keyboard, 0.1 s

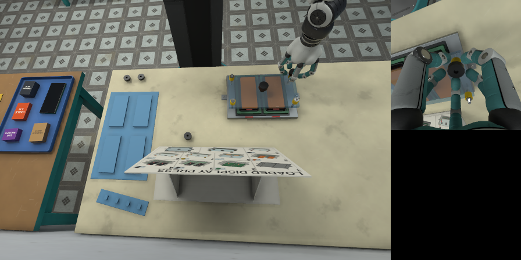R 301 657 502, 0 100 0, 28 0 -96, 38, tips 0 -27 146, 26 -8 146, 16 21 146, -16 22 147, -25 -8 147. Base. Camera 739, -9 92 39, 100 10 0

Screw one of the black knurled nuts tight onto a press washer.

> x10 thumb 0 3 0 index -3 1 0 middle -1 -1 0 ring 1 -2 0 little 2 1 0
